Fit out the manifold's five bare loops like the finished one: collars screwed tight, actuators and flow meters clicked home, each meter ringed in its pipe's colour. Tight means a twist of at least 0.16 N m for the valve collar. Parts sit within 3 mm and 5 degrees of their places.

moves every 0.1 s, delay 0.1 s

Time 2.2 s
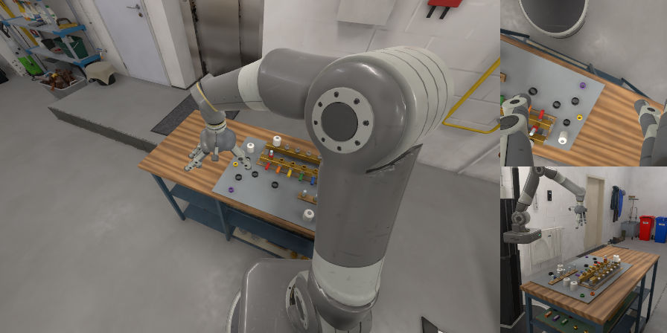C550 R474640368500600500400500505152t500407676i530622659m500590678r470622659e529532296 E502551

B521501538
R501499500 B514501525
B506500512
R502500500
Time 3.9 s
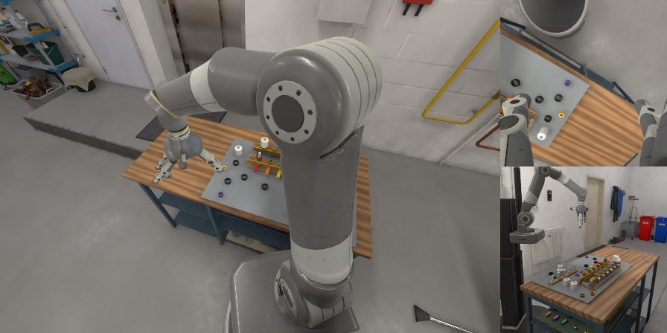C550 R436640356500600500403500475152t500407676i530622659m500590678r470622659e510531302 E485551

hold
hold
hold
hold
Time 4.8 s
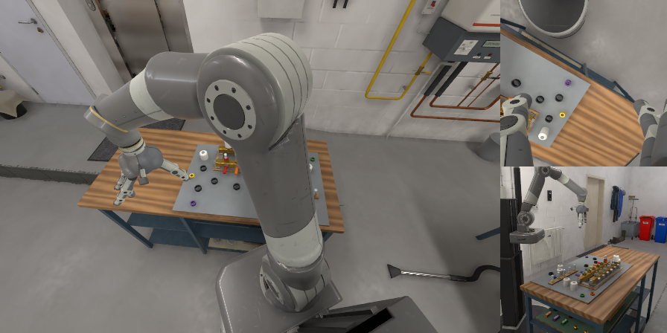C550 R421641349500600500406500466148t500413677i530622660m500584679r470622660e500532305 E478551

R504522531500510500500t500510499m500490499
R505527535500512500500t500508499m500490499
R506528537500513500500t500507500m500489500
R506528538501513500500t500506500m500488500
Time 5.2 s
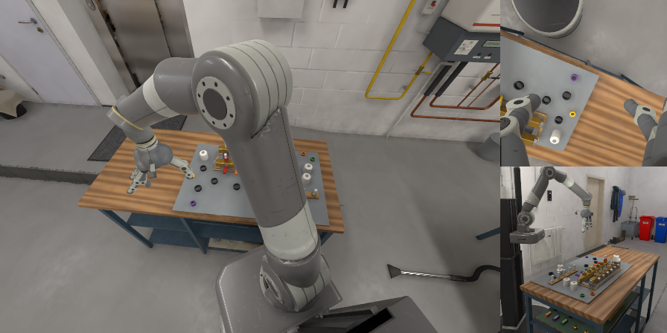C550 R423652363501600499402501483122t500424676i530621660m500570678r470621660e495537315 E478551

R506528538501513500500t500507500m500488500
R506529537501513500500t500507500m500488500
R505528537501512501500t500508499m500488500
R505528537501512501500t500508499m500488500
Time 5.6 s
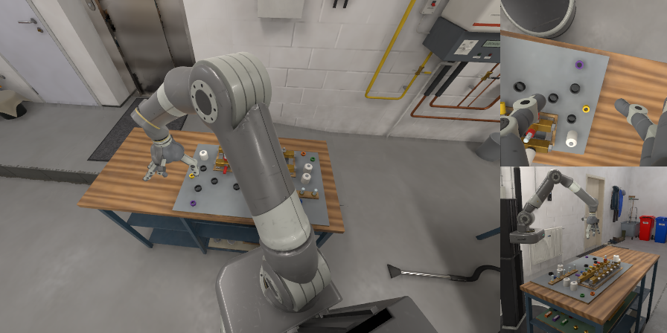C550 R426665380501600499400501502099t500432676i530621660m500555678r470621660e490545326 E478551

R506528538501513500500t500509500m500488500
R506529537500513500500t500509500m500488500
R505529537500512500500t500510500m500488500
R505528537501512500500t500510500m500495500
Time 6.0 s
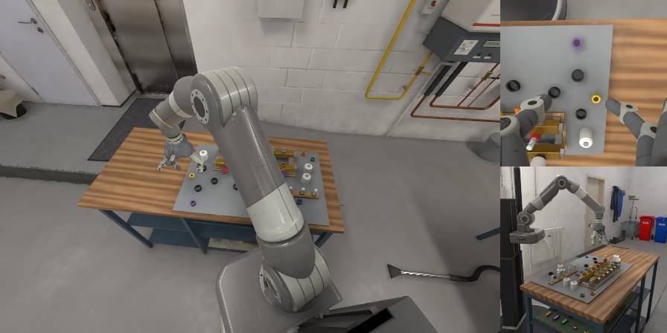C550 R428678397502600499402502522075t500442676i530621660m500540678r470621660e486556338 E478551

R505528537501513501500t500510500m500495500
R505529536501513501500t500512500
R506529536501512500500t500512500
R505528535501512500500t500512500
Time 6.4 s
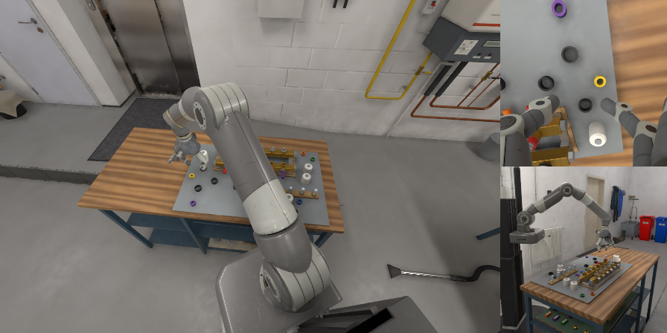C550 R431691413502600499409502540057t500455676i530621660m500536678r470621660e482570348 E478551

R504526532501511501500t500505499i500502498m500489498r500502498
R503520522501507501500t500503500i500503497m500499500r500503497
R502513513501504500500t500505499i500503497m500494499r500503497
R500506505t500502500i500505496m500505501r500505496
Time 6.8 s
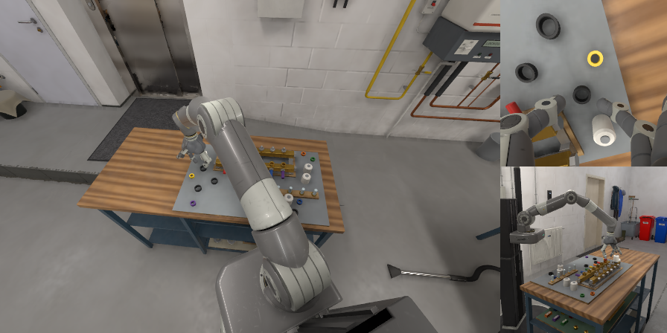C550 R433700423502600498414502551046t500462676i530621661m500531677r470621661e480581354 E478551

hold
hold
Ri500501499r500501499
hold
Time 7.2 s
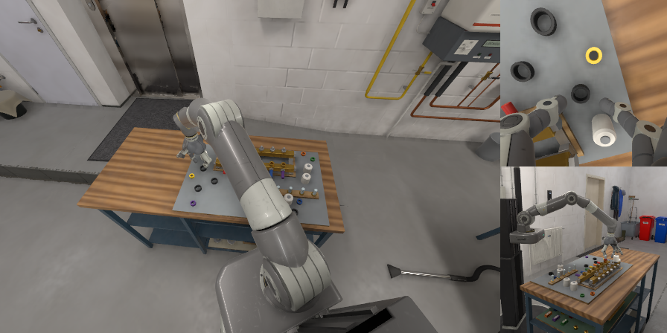C550 R432700423502600499414502551049t500463675i530625657m500535678r470625657e480581354 E478551

hold
R501500500
R503501499500501501500
R503502498
R502504499
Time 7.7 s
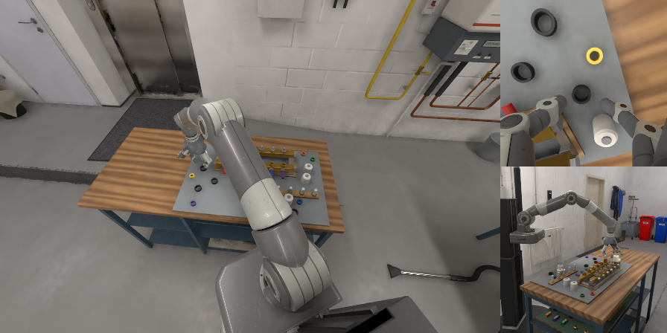C550 R433701423501600499415501552049t500463676i530625657m500535678r470625657e481580354 E478551

R501506499
R500506500
R500505500
R500505500
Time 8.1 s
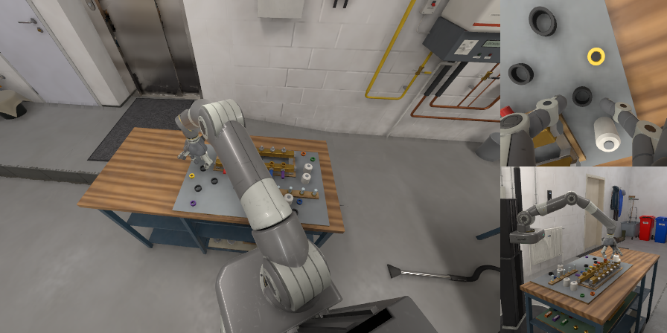C550 R433703423501600499415501552049t500463676i530625657m500535678r470625657e481582355 E478551

R500506500
R500506500
R500506500
R500505500
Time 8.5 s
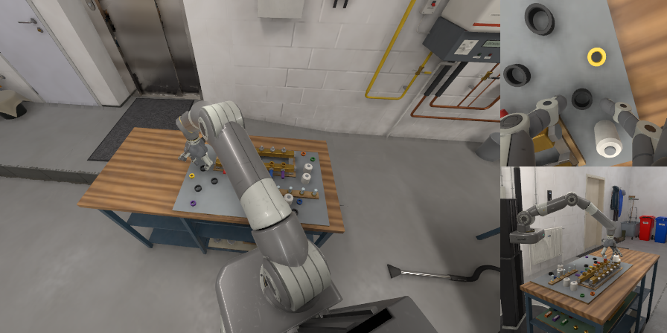C550 R433706423501600499415501552049t500463676i530625657m500535678r470625657e480583356 E478551

R500505500
R500505500
R500506500
R500505500
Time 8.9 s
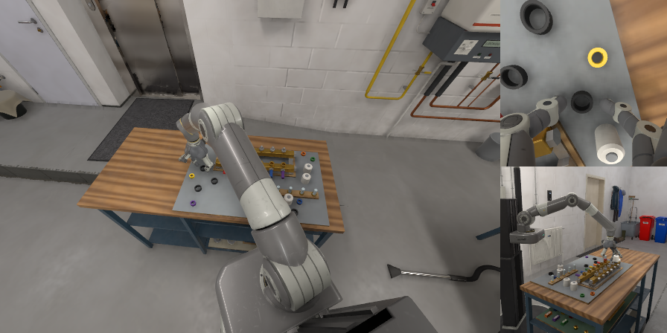C550 R433709423501600499415501552049t500463676i530625657m500535678r470625657e480585356 E478551

R500505500
R500505500
R501507500
R501509500
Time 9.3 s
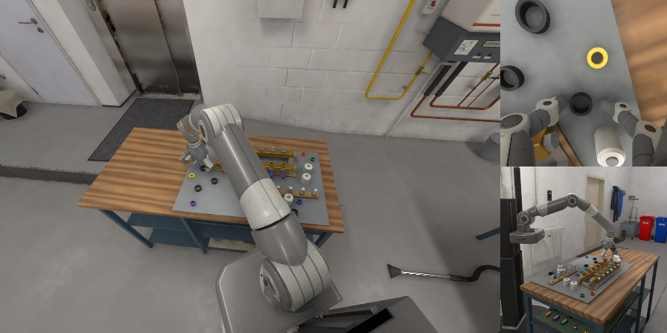C550 R433710423500600500415500552048t500463675i530625657m500534677r470625657e480586357 E478551

R500500500m500502501
R501500500
hold
hold
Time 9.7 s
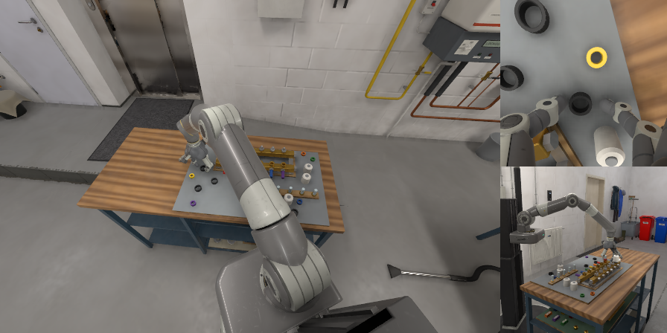C550 R433709423501600499415501552049t500463676i530625657m500535678r470625657e480585356 E478551

hold
hold
R503501500
R505501501500499499500t500503500m500498500
R504502502t500504500i500498501m500492499r500498501
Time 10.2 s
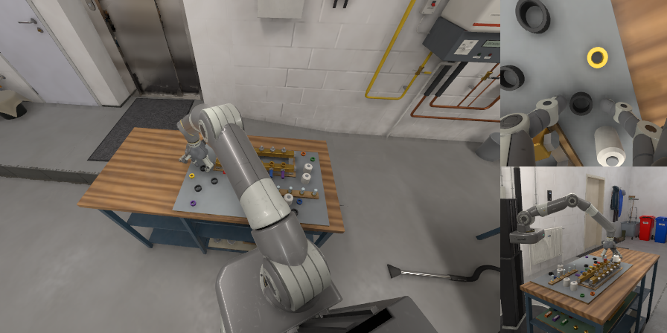C550 R434709423501600499414501552050t500463676i530625657m500536678r470625657e480585357 E478551

R502504501t500509498i500494505m500484496r500494505
Rt500515496i500493506m500476493r500493506
Rt500519495i500492506m500473491r500492506
Rt500517495i500492506r500492506
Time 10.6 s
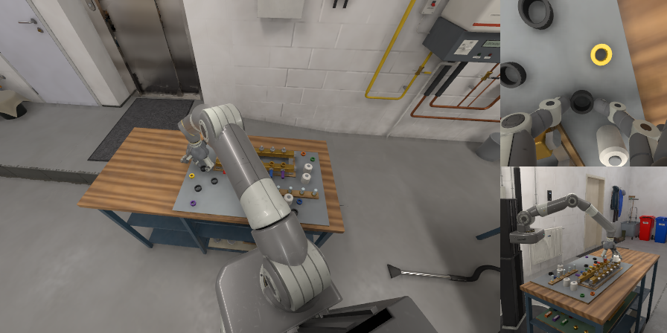C550 R434710424501600499414502551029t500469674i530619662m500522675r470619662e480586357 E478551

R499501500500500500500t500518495i500492506m500479493r500492506
R499500500t500518495i500492505m500478492r500492505
R499497500i500492505r500492505
R500492500i500492505r500492505
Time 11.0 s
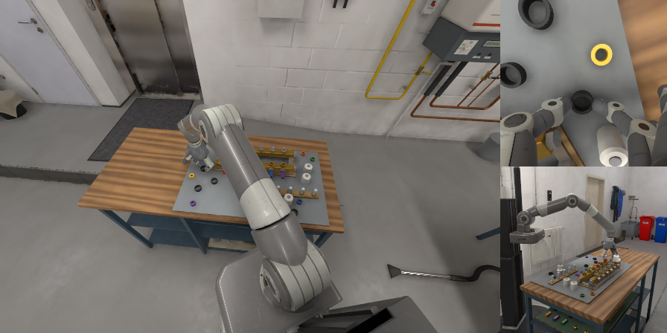C550 R434710423502600499414502552028t500471674i530608669m500523676r470608669e480586356 E478551

R500487500i500492505m500476491r500492505
R500485500i500492504r500492504
R500485500
R500491500
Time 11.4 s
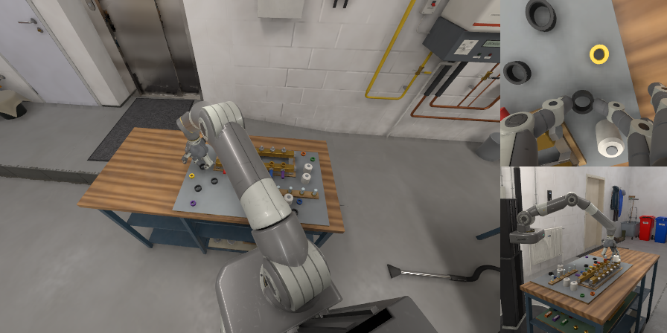C550 R434704424501600499414502551028t500472674i530598675m500523676r470598675e481582355 E478551

Ri500497501m500475490r500497501
hold
hold
R501489500
R504476502500501500500
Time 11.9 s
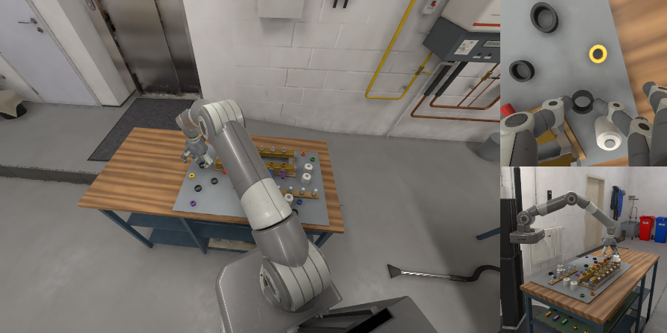C550 R434703423502600499414502551028t500472674i530595676m500523676r470595676e481580354 E478551

R515464508500503500500
R528460514499506500500
R540464521499508500500
R548472525499509500500
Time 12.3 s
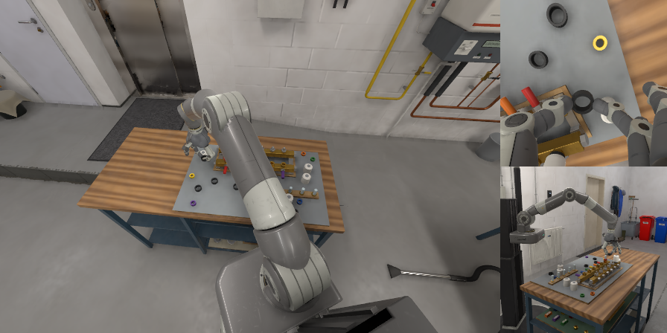C550 R443687428501600499418501557028t500472674i530595676m500523676r470595676e488572353 E478551

R551478526499510500500
R552482527500511500500
R553486527500511500500
R553492527500511500500
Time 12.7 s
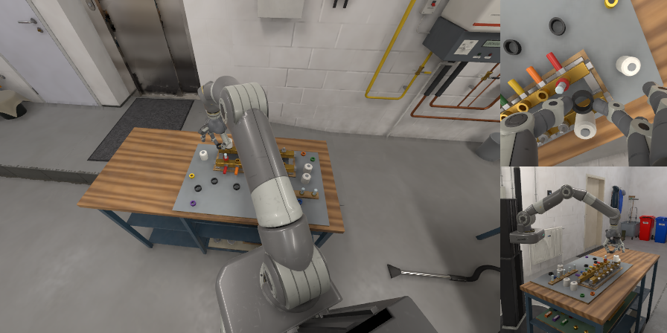C550 R466677439501600499428501569028t500472674i530595676m500523676r470595676e499570356 E478551

R546511523499509500500
R536527518500507500500
R520532510500504500500
R506526504
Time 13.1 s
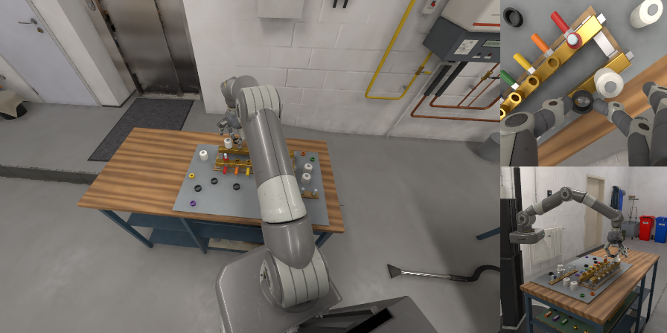C550 R484684448500600498437502578028t500472674i530595676m500523676r470595676e505577362 E478551

R500515500
hold
hold
hold
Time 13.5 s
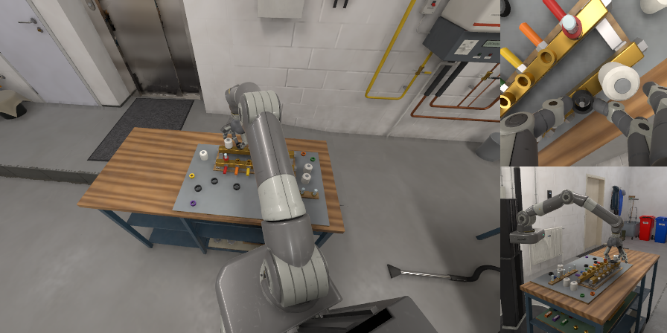C550 R485689449500600498437502578028t500472674i530595676m500523676r470595676e505579363 E478551

hold
R501500500501500500500
R502501500
R501502500
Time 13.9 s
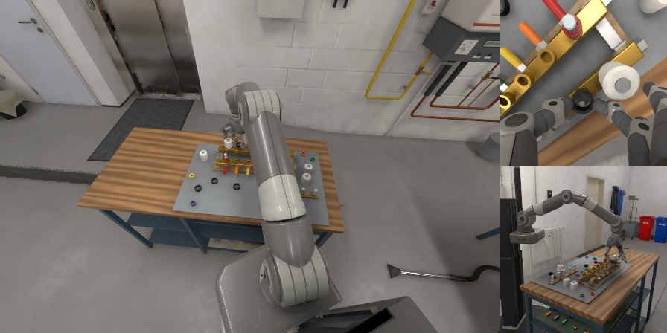C550 R485689449500600499437501578028t500472674i530595676m500523676r470595676e505578363 E478551

R500504500
R500504500
R500504500
R500504500
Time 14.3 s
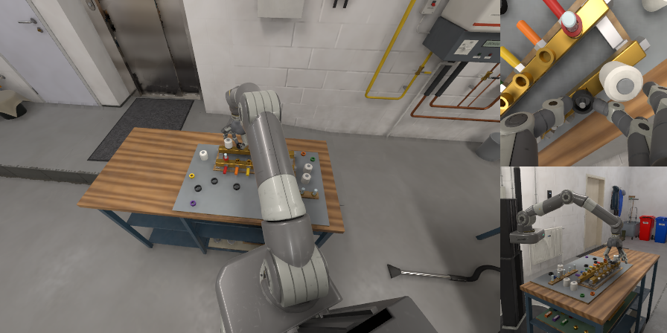C550 R485691449500600499437501578028t500472674i530595676m500523676r470595676e505579363 E478551

R500504500
hold
hold
R500501500500523500500t500514496m500478491
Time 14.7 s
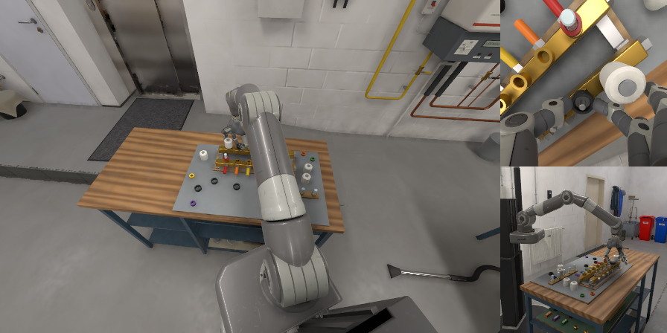C550 R485692449500600499437501578028t500471675i530595676m500523676r470595676e505580363 E478551

R500501500500545500500t500511497m500482493
R500500500500552500500t500510498m500484495
R500500499500552500500t500509498m500486496
R500501499500552500500t500504499m500493498
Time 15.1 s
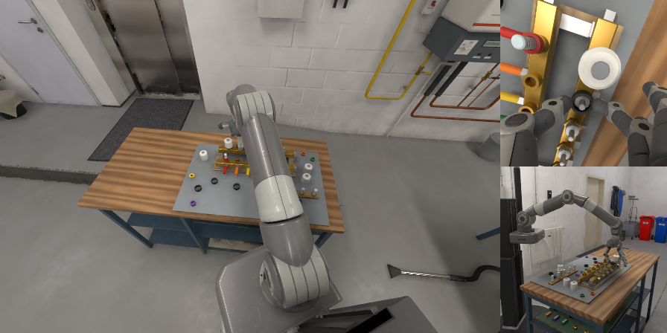C550 R485692449499600499506501600029t500471675i530595676m500523676r470595676e500580362 E478551

R499501499501553500500t500500499m500499500
R499501500501532500500t500498500m500501500
R499501500500489500500t500497500m500502500
R500501500500456499500t500499500m500499500
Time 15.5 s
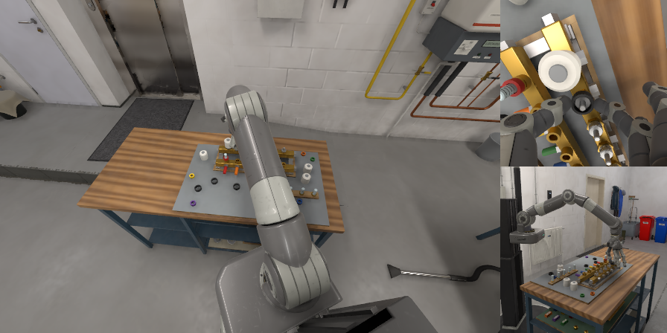C550 R485692449499600500542500591033t500469675i530595676m500526677r470595676e498580361 E478551

R500501500500446499500t500501500m500498499
R499500500500445500500t500503501i500530481m500503502r500530481
R500500500500446500500
R500500500500454500500t500500501m500503501
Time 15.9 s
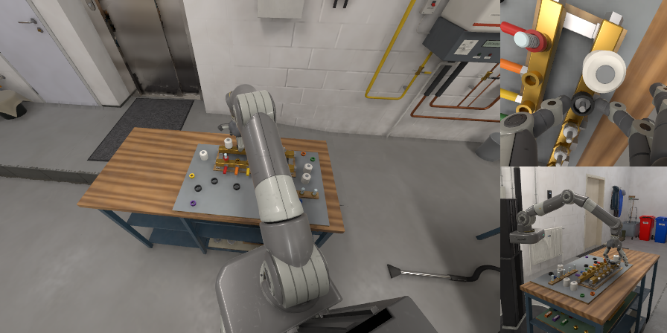C550 R485693449500600500461500592035t500469676i530618663m500528678r470618663e504579362 E478551

R501500500500493500500t500502499i500505495m500495498r500505495
R500500501500533500500t500506498i500498502m500489497r500498502
R499500500500551500500t500509497i500493506m500485496r500493506
R499500500500555500500t500508498m500489497
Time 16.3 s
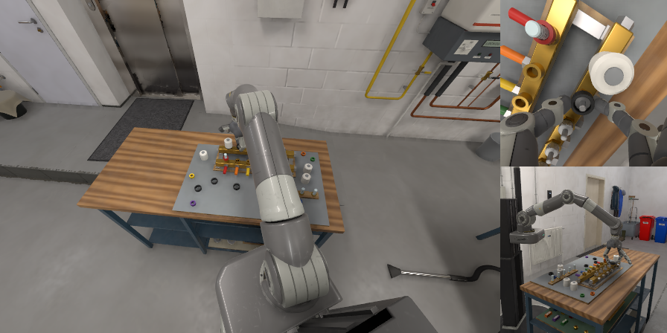C550 R485693449500600500487500599030t500471676i530621660m500524677r470621660e502579362 E478551

R500499500500555500500t500503499i500499501m500496499r500499501
R499499500500555500500t500499500i500505496m500502500r500505496
R499500500500526500500t500498500i500505496m500503500r500505496
R499500500500480500500t500497500i500504497m500504500r500504497
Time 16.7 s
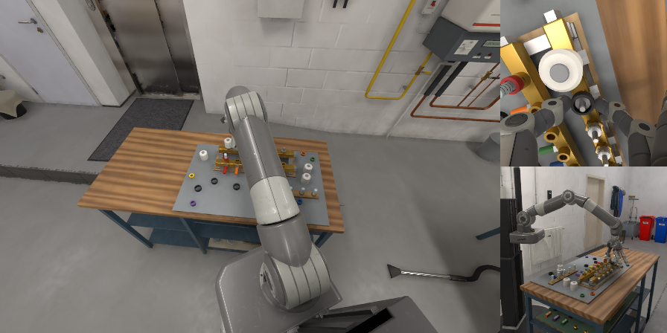C550 R485693449500600500552500586034t500469676i530621661m500527677r470621661e496580361 E478551

R501500500500452500500t500499500m500501500
R501500500500445500500
R500500500500445500500t500505500i500503497m500497501r500503497
R499500500500447500500
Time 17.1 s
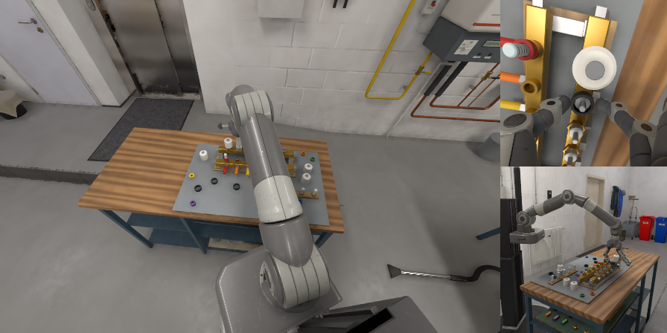C550 R485693449500600500476500597035t500469676i530621660m500527678r470621660e502579362 E478551

R500499500500461500500t500501500m500501500
R501499501500501500500t500502499i500503497m500497498r500503497
R501500501500538500500t500506498i500499500m500491497r500499500
R500500500500553500500t500509497i500495504m500486496r500495504
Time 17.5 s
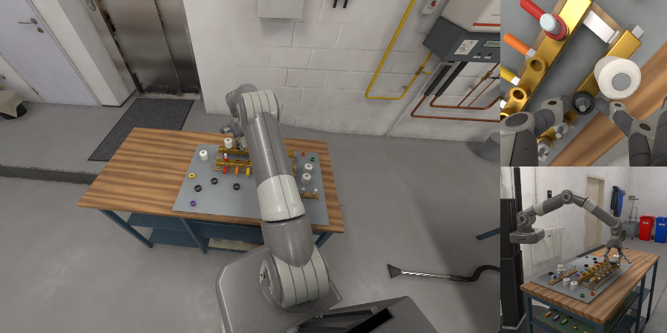C550 R485693449500600500471500596031t500470676i530619662m500524677r470619662e503579362 E478551

R499500500500555500500t500507498m500491497
R499500500500555500500t500502499i500502498m500498499r500502498
R499499500500552500500t500499500i500507495m500502500r500507495
R499500500501517500500t500497500m500503500
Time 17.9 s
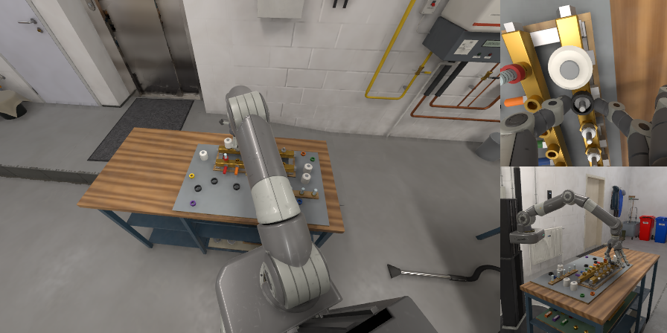C550 R485693449500600500551500586032t500470675i530614666m500525677r470614666e496580361 E478551

R500500500501472500500t500499500m500501500
R501500499500449500500t500499500m500501500
R501500500500445500500i500504497m500502501r500504497
R500500500500446500500t500504500i500506494m500498501r500506494
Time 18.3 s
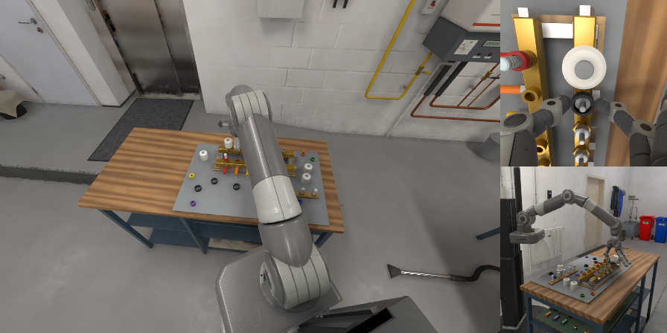C550 R485693449500600501492499600035t500469675i530619662m500527677r470619662e501579362 E478551

R499499500500447499500
R500499500500468499500t500500501m500499500
R501500501500510500500t500503499i500499501m500495498r500499501
R500500500500542501500t500507498i500495504m500490497r500495504
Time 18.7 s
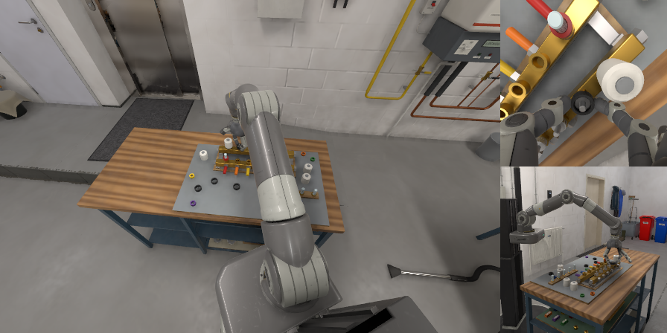C550 R485693449500600501456499590032t500469676i530624657m500525678r470624657e504579362 E478551

R499500499500554501500t500509497i500492506m500488496r500492506
R500500500500556500500t500506498i500496503m500492497r500496503
R499500500499555500500t500501500i500503498m500498500r500503498
R499499500500547500500t500498500i500506496m500502500r500506496
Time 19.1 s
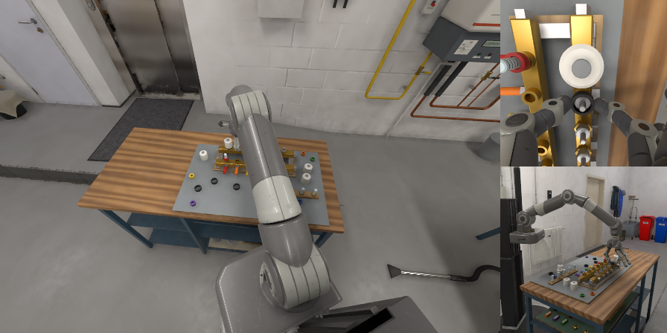C550 R485693449500600500537500593031t500470676i530619661m500524677r470619661e498580361 E478551

R499500500500508500500t500497500i500504497m500503500r500504497
R499500500500466500500t500499500m500501500
R501500500500447500500t500499500
R501500500500444500500t500502500i500502498m500499501r500502498
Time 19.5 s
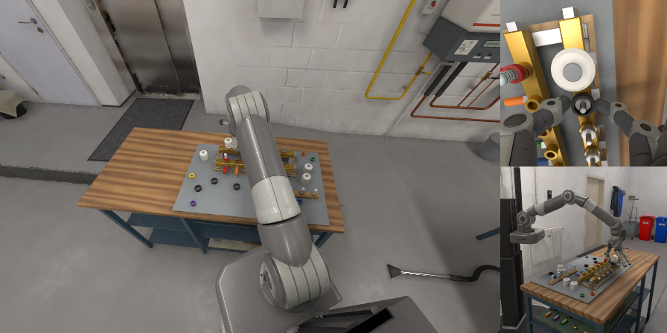C550 R485693449500600500510500600035t500468676i530623658m500527677r470623658e500580361 E478551

R500500500500446500500t500504500m500498501
R500500500500448500500t500504500
R500499500500476500500t500502500i500500501m500497499
R501499501500519500500t500505498i500495504m500491497r500495504
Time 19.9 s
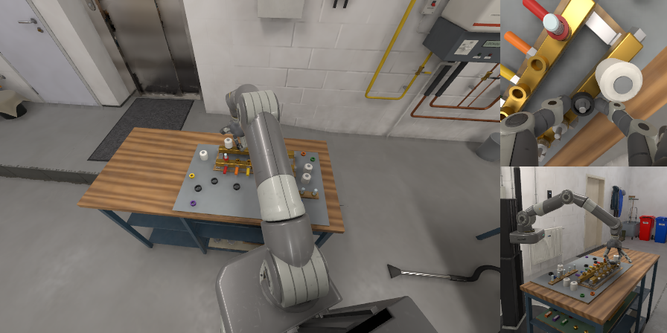C550 R485693449500600500447500585032t500470676i530625656m500526678r470625657e505579363 E478551

R500500500500546500500t500507498i500493506m500488496r500493506
R500500500500554500500t500509497i500490508m500487496r500492506
R500499500500555500500t500505499i500499501m500493498r500498502
R500499500500555500500t500501500i500507494m500499500r500504497
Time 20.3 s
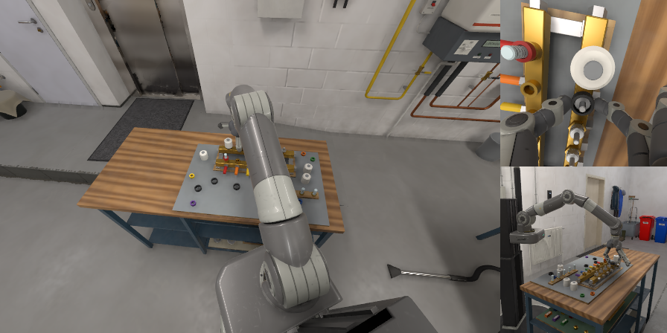C550 R485693449500600500521500598031t500470676i530612667m500524678r470617663e499580361 E478551

R500499500500541500500t500498500i500510492m500502500r500505496
R499500500500499500500t500497500m500503500
R500500500500461500500t500499500m500500499
R501500500500446500500t500499500m500501500
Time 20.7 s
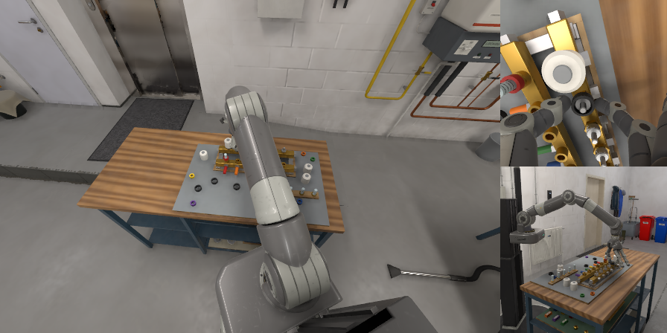C550 R485693449500600500527500596035t500468676i530621660m500527678r470622659e498580361 E478551

R500500499500445500500t500504500i500503497m500498500r500503498
R500500499500446500500t500503500m500498500r500502499
R500500500500450500500t500502500m500499500r500501499
R500500500500484500500t500502500m500498500
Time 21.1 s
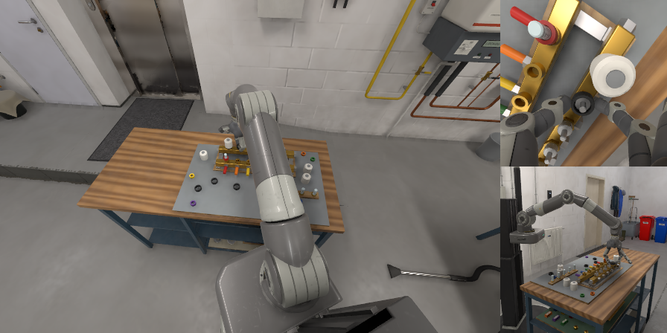C550 R485693449500600500448500585033t500470676i530621660m500526678r470624657e505579363 E478551

R500500501500527500500t500506498i500501499m500492498r500497502
R500500500500549500500t500509497i500497502m500487496r500493506
R500500500500554500500t500510497i500493505m500486496r500492506
R500499500500555500500t500504499i500499501m500494498r500498501
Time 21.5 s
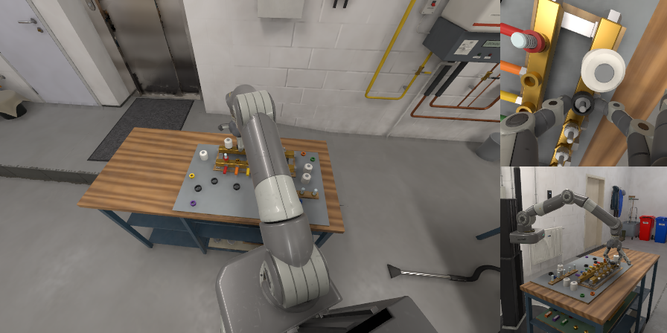C550 R485693449500600500504500600029t500471675i530614666m500524677r470618662e500580362 E478551

R500499500500555500500t500499500i500507495m500501500r500505496
R500499500500534500500t500498500m500502500
R499500500500489500500t500496500m500503500
R500500500500456500500t500498500m500501500
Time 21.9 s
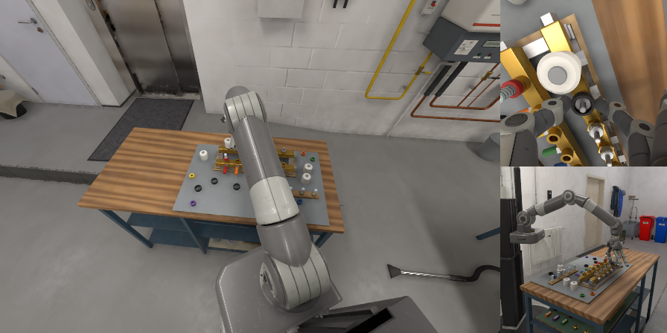C550 R485693449500600500542500591034t500469676i530618663m500527678r470623658e497580361 E478551

R501500500500446500500m500501500
R500500499500445500500t500505500i500506494m500497500r500501499
R500500499500446500500
R500499500500451500500m500498500
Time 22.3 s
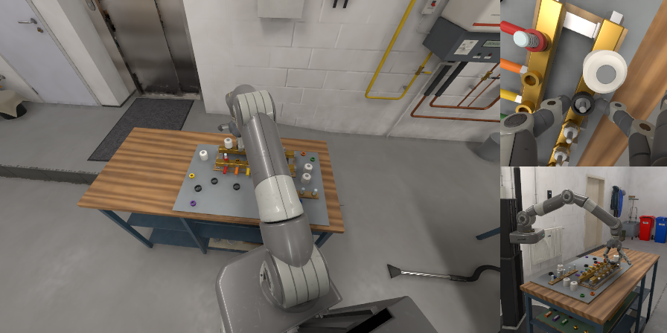C550 R485693449500600500460500592032t500470676i530619662m500526678r470624657e504579362 E478551

R500499501500470500500t500502499i500505496m500496499r500499501
Rt500505498i500501499m500490497r500493506
Rt500508497i500496503m500486495
Rt500509497i500493506m500488496r500492506
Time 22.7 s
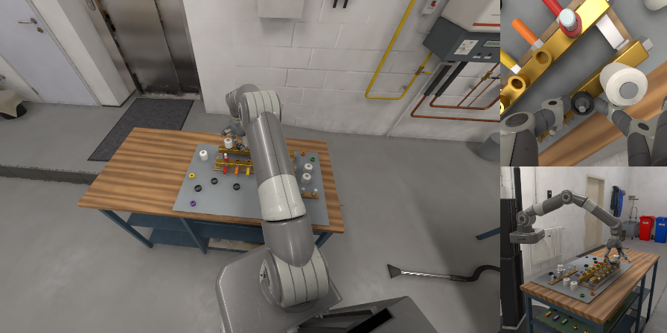C550 R485693449500600500438500578030t500470676i530617664m500524677r470619662e506579363 E478551

R500500500500504500500t500510497i500494505m500487496r500492506
R500500500500522500500i500496503r500492506
R501499500500542500500i500496503r500492505
R500499500500552500500r500492505
